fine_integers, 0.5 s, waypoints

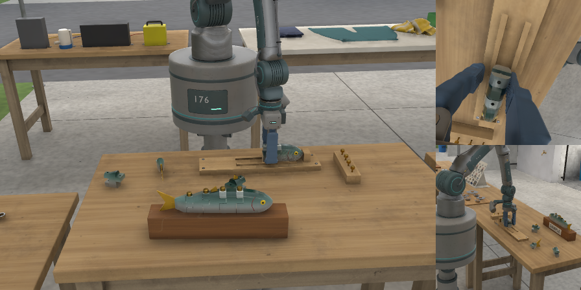R 433 232 38, 0 0 -100, -98 -19 0, 45. Base. Camera 1603 261 631, -89 -14 -44, -14 99 -2
43328,23194,3801,24223,-19993,26,4544,0,0,0

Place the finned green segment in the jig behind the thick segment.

45261,22428,11713,21142,-23236,52,4944,0,11,0
